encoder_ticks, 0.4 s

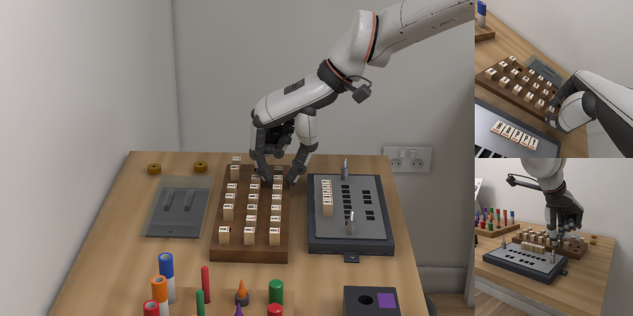R joints 66 11 109 35 44 -87, 401 -475 51, 5 -3 -100, 92 -38 6, 7, tips 21 46 177, 22 87 178, 8 61 106, -14 57 94, -30 55 84. Torso joints 365. Base. Camera 781 586 642, -25 -86 -44, -96 28 -2
2796,2168,3294,2445,2545,1057,7,21,46,177,22,87,178,8,61,106,-14,57,94,-30,55,84,365,0,0,2048

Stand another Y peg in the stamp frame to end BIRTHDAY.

2796,2167,3294,2446,2544,1056,0,22,51,177,24,83,178,8,62,106,-14,57,94,-30,56,84,365,0,0,2048
